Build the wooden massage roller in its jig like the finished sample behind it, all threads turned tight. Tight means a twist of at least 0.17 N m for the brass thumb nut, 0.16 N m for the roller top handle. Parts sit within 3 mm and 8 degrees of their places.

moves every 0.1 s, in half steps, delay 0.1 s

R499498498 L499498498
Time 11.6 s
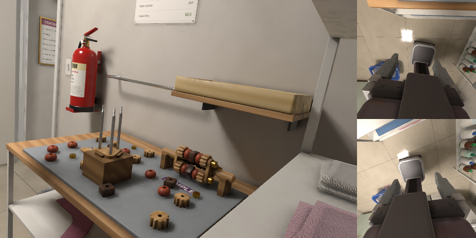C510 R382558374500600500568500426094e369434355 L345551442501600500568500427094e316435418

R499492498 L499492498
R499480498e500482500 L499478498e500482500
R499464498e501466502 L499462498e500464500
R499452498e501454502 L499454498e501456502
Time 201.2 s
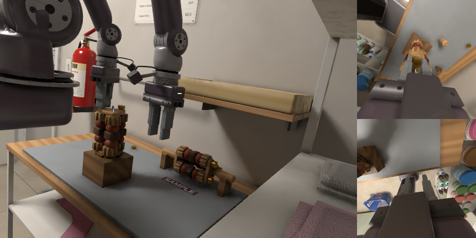C510 R494541399500600501578501437031e470420377 L443535450501600500538500592024e406422430

L497498499500606500500
L497498499500614500500
L497498499500618500500
L497498499500618500500
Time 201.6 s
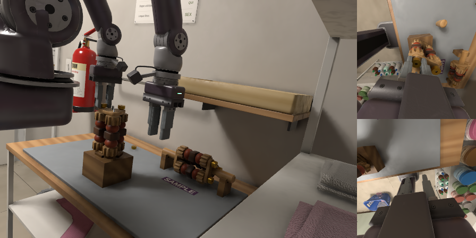C510 R494541399500600501578501437031e470420377 L443535450501600500591499542024e406422430

L497498499500618500500
L497498499500618500500
L497498499500618500500
L499498498500618500500
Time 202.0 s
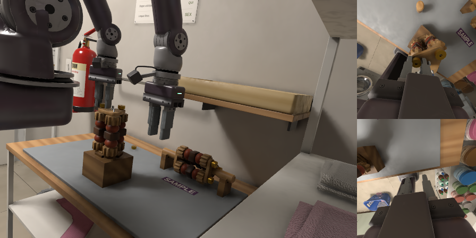C510 R494541399500600501578501437031e470420377 L443535450501600500591499459024e405422430

L499500498500616500500
L499500498500616500500
L499500498500618500500
L499500498500618500500
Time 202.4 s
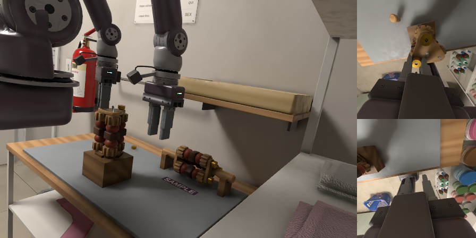C510 R493541399500600501578500437031e470420377 L443535450501600500530500405024e406422430

L499500498500618500500
L499500498500616500500
L499500498500616500500
L499500498500618500500
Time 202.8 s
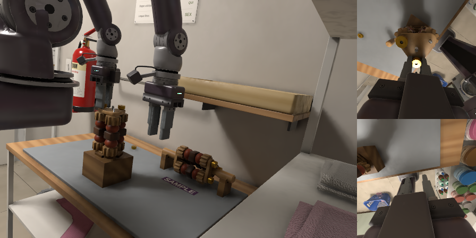C510 R494541399500600501578500437031e470420377 L443535450501600500449501414024e406422430

L499500498500618500500
L499500498500618500500
L499500498500618500500
L498500497500616500500
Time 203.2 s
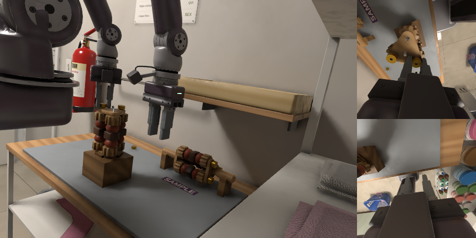C510 R494541399500600501578500437031e470420377 L443535450501600500402501482024e406423430

L498500497500616500500
L499500498500618500500
L499500498500610500500
L498500497499570498500
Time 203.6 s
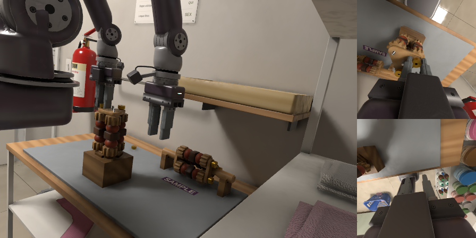C510 R494541399500600501578500437031e470420377 L443535450501600501421500561024e406423430

hold
L497500499500504500500
hold
L498500497500500500500
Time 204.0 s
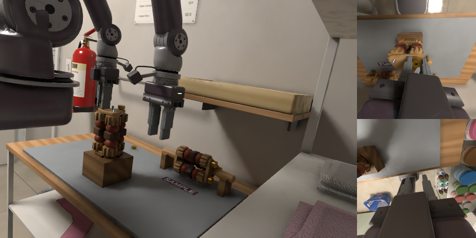C510 R494541399500600501578501437031e470420377 L443535450501600500435500576024e406422430

hold
hold
L497500499500494500510
L499500498500484500507
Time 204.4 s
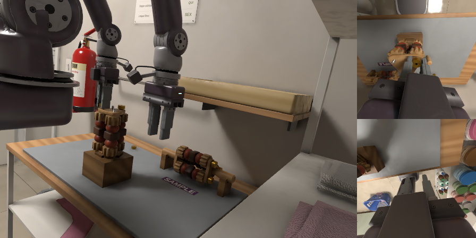C510 R494541399500600501578500437031e470420377 L443535450501600500435500576029e406422430

L498498497500464500500
L497498499500440500500
L497498499500414500500
L497498499500394500500
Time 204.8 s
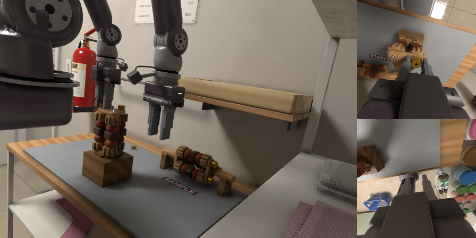C510 R494541399500600501578501437031e470420377 L443536450501600500410501543031e406423430

L499498498500386500500
L499498498500384500500
L499498498500384500500
L497498499500382500500
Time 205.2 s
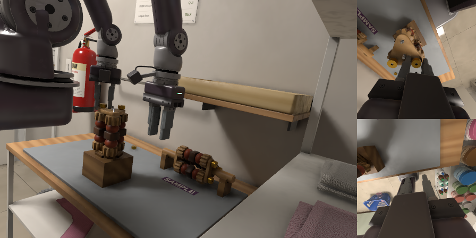C510 R494541399500600501578501437031e470420377 L443535450501600500407501463031e406423430

L497498499500382500500
L497498499500382500500
L497500499500384500500
L497500499501384502500
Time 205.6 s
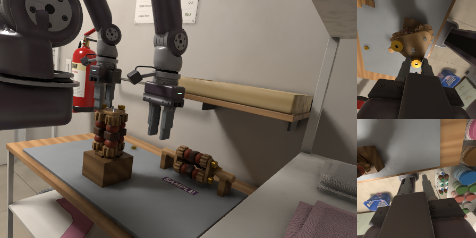C510 R494541399500600501578501437031e470420377 L443535450501600500466500406031e406422431

L498498497501382502500
L499498498500382500500
L497498499500382500500
L497498499500382500500
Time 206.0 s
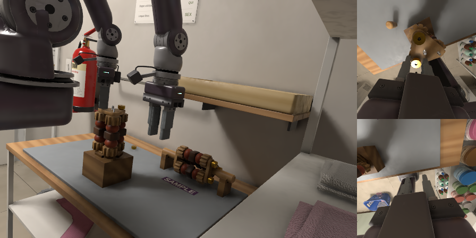C510 R494541399500600501578501437031e470420377 L443535450500600500548500412031e406423431

L499498498502384499500
L498500497502384499500
L496500498500382500500
L497498499500382500500
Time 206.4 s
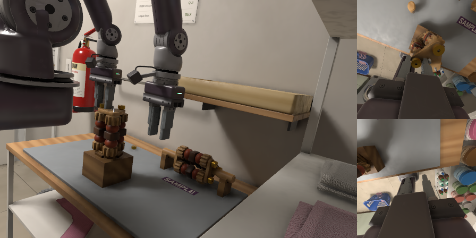C510 R494541399500600501578501437031e470420377 L443536450500600500598500478031e406423430

L497498499500382500500
L499498498500384500500
L499498498500384500500
L499498498502382499500
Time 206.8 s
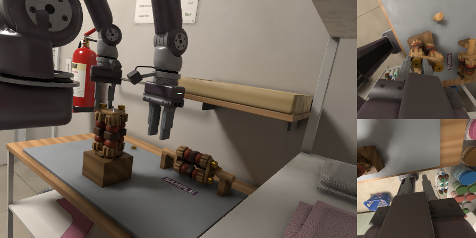C510 R494541399500600501578501437031e470420377 L443535450500600500582500558031e406423431

L496498498502382499500
L496498498502390499500
L497498499500430500500
L497500499500472500500
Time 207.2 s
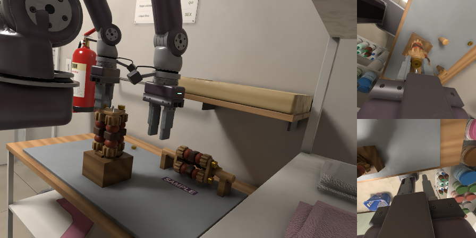C510 R494541399500600501578501437031e470420377 L443535450501600500523500597031e406422430

hold
L499498498
L499498498500502500485
L499498498500506500500
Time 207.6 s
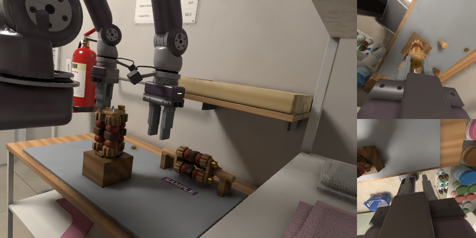C510 R494541399500600501578501437031e470420377 L443535450500600500521500598024e406423430

L497498499500514500500
L497498499499536498500
L497498499499560498500
L497498499500586500500
